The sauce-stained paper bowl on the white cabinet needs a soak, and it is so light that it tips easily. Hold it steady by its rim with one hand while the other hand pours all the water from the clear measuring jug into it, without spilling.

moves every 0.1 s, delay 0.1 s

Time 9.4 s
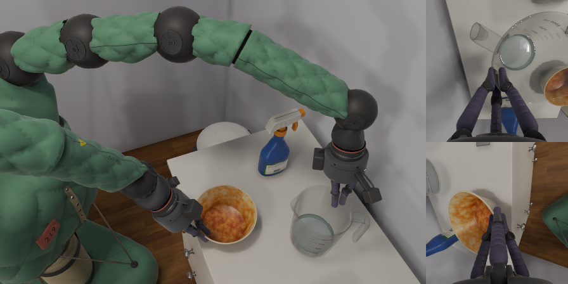C552 R496707345553584490438530428007e420585323 L571682353509598480428492431008e485602395

L498497499499500501500
hold
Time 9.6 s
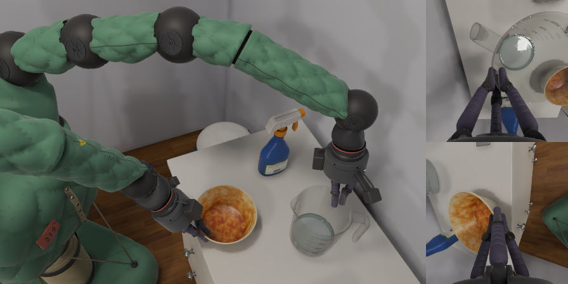C552 R496707345553584489438530428007e420585323 L571682353509598480428492431008e485602395

hold
R498499501 L498493499499502500500
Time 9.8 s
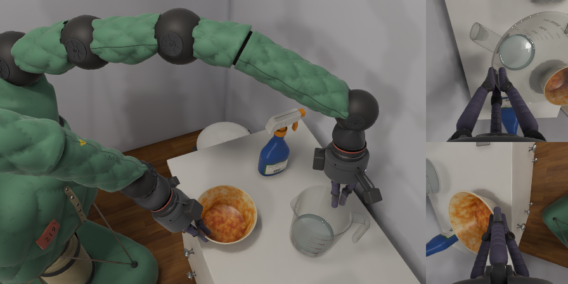C552 R496707345553584489438530428007e420585323 L571682353508598479428491431008e485603395

R498499503 L496487497499505500500
R497499508500500500500 L490481493499509498500
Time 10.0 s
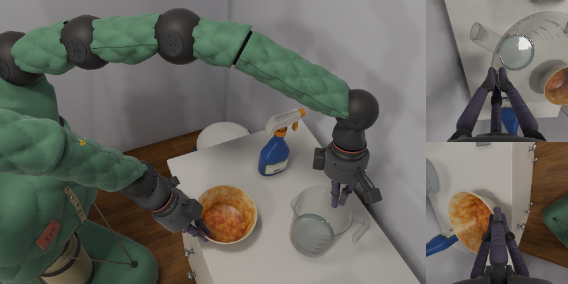C552 R496707345553584489438530428007e420585323 L571681353508597479427491432008e485603395

R497499512499500500500 L483478488499513496500
R496499515 L475482487497515492500
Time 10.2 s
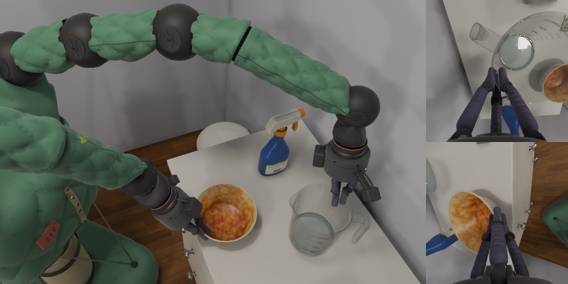C552 R496707346553584489438530428007e420585324 L570678351508597478423492437008e485601395

R496499517499500500500 L470487489495515489500
R495499518 L469492494492513487500
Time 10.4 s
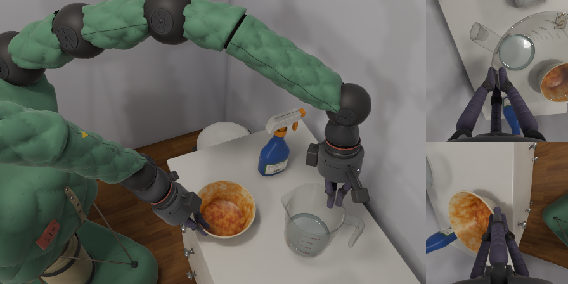C552 R495707349553584488438529428007e420585326 L565675349512596476417496445008e482593397

R496499519499500499500 L470492498491511486500
R496499516 L472493502491510485500
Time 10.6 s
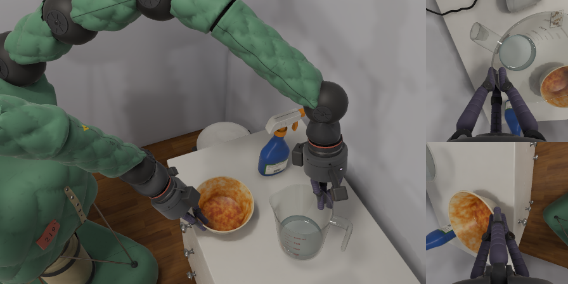C552 R494707353553584487438529428007e420585329 L560675348519593470412502452007e478584401

R497499513 L474493505490509485500
R497499509500500500500 L477495506490508486500
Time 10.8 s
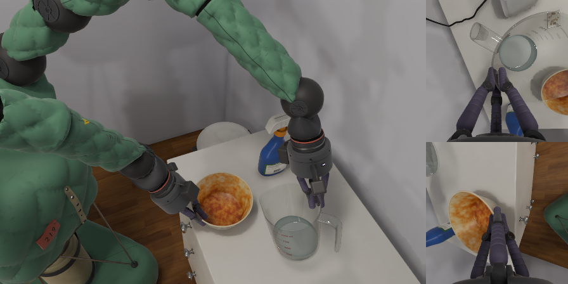C552 R494707356554583487438529427007e420585332 L555674348526589463410508457007e473577406

R498499505 L480495507491508487500
R499499502 L482496507492507489500
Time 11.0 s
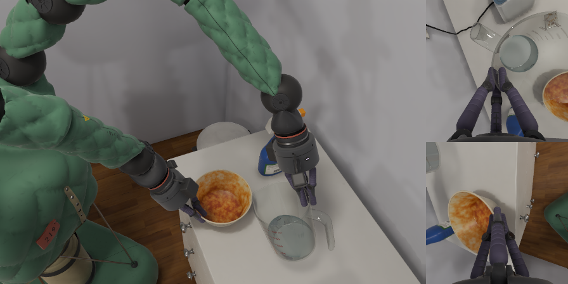C552 R494707357554583487438529427007e420585333 L551673349532584455409514461007e470572411

R499499501 L484497508493506490500
L486498507493505491500
